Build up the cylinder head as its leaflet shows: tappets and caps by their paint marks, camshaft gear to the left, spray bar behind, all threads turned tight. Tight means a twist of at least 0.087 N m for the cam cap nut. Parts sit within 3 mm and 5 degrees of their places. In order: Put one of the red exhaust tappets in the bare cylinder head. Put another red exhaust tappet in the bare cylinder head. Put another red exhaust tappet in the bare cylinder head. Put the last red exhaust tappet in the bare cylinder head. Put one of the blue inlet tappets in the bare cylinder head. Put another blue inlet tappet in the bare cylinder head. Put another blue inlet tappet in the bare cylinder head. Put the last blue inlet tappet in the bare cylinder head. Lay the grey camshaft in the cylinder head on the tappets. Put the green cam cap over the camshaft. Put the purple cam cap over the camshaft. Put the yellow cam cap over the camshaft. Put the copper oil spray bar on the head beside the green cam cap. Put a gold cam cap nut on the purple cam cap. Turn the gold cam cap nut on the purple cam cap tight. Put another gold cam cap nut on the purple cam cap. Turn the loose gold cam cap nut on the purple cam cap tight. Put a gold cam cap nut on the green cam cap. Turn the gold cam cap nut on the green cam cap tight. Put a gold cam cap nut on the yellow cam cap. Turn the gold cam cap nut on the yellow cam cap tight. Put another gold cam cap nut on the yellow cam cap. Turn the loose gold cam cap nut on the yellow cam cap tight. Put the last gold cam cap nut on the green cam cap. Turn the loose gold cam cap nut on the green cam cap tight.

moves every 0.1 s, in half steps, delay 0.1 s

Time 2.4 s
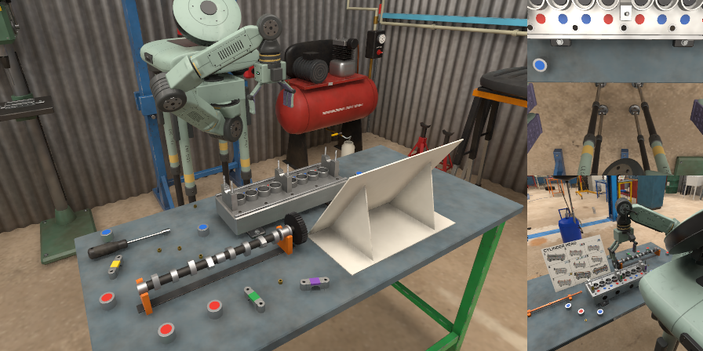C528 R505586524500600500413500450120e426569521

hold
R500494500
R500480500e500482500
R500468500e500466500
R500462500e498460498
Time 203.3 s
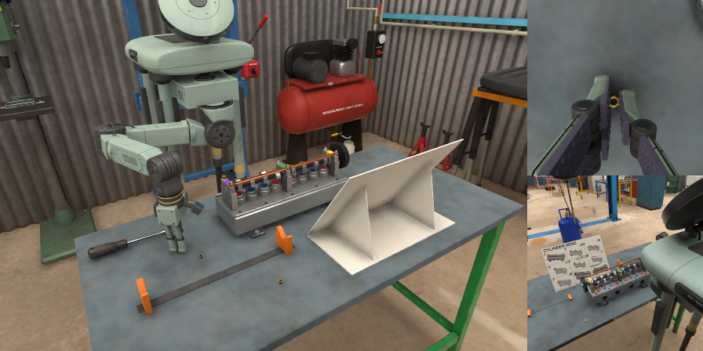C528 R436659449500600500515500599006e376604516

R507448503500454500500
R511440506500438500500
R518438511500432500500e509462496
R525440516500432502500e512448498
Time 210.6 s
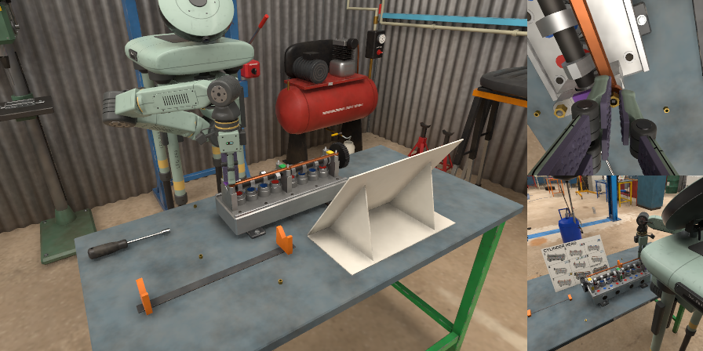C528 R475618471500600500519500402007e393577503

hold
R500500500500498500500
R502500500500474500500
R502502502500446500500
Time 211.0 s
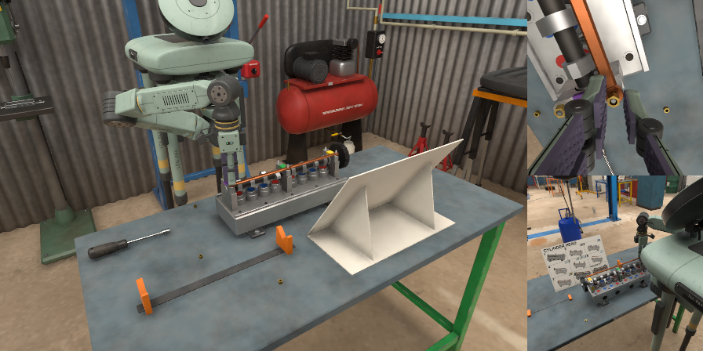C528 R475618471500600500519500402014e393577503

R500502502500416500500
R500502500500396500500e502532479
R500500500500384500500e501506496
R500500500500382502500e502494502
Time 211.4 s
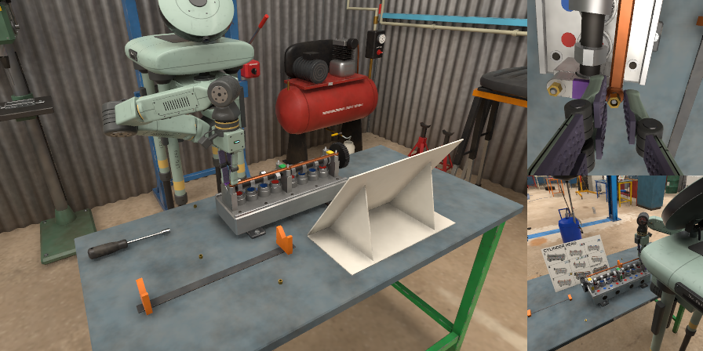C528 R475618471501600500568500426014e393583499

R500500500500382502500e502500498
R500500500500380500500e500500500
R500500500500380500500e498498502
R500500500500382500500e500504498
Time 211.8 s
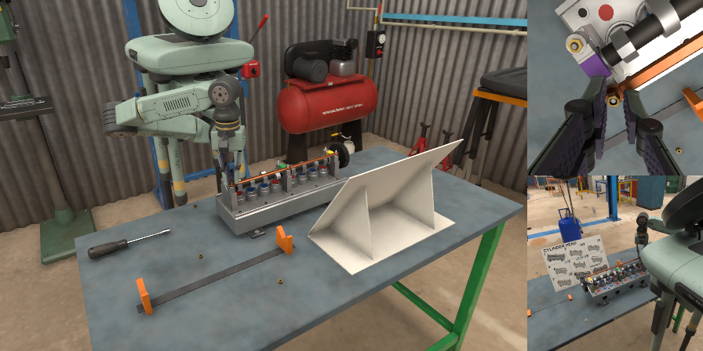C528 R475618471500600500600500502014e393583499

R500500500500380500500e502504498
R500500500500382500500e500498502
R500500500500382500500e500500500
R500500500500380500500e501504496
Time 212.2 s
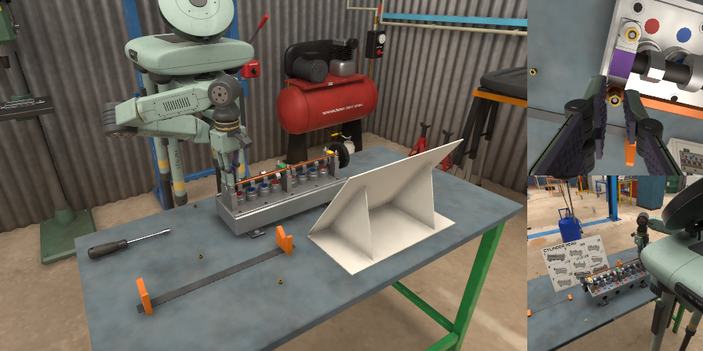C528 R475618471500600500564500577014e393583499

R500500500500382500500e500500500
R500500500500378500500e500500500
R500500500500382500500e500496502
R500500500500380500500e500496502
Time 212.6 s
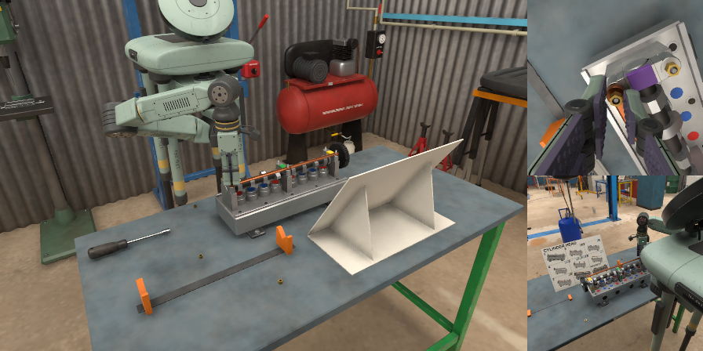C528 R475618471500600500483500599014e393583499

R500500500500380502500e501492504
R500500500500382500500e500500500
R500500500500382500500e499506496
R500500500500380500500e500500500
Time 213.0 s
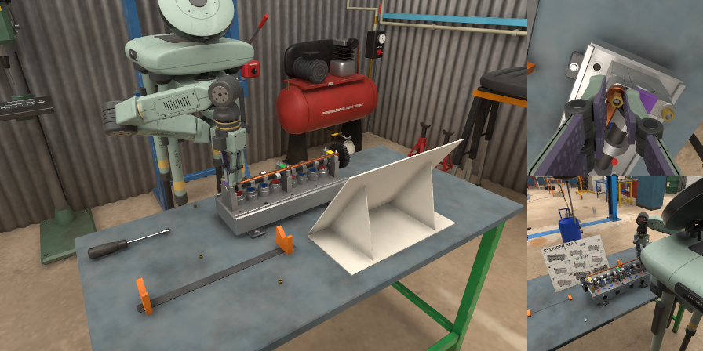C528 R475618471500600500415500552014e393583499

R500500500500378500500e500498502
R500500500500382500500e500504498
R500500500500398500500e500498500
R498500498498416500500e500502500
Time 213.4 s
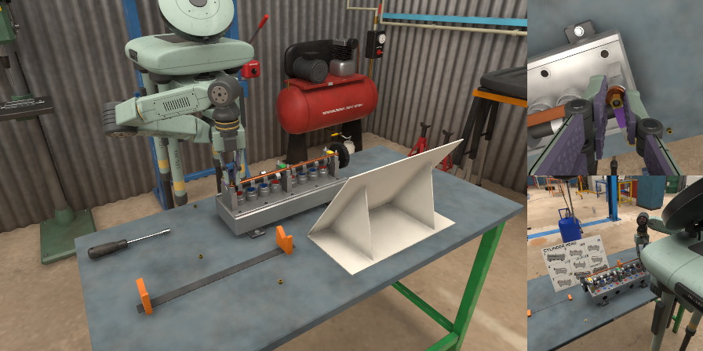C528 R475618471500600500405500470014e393583499

R498500498498448500500
R500500498500478500500
hold
R500500500
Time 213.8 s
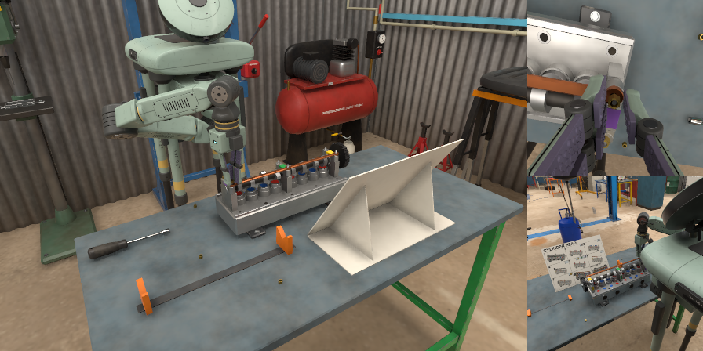C528 R475618471500600500425500434014e393584499

R500500502500500500492
hold
R500500500
hold
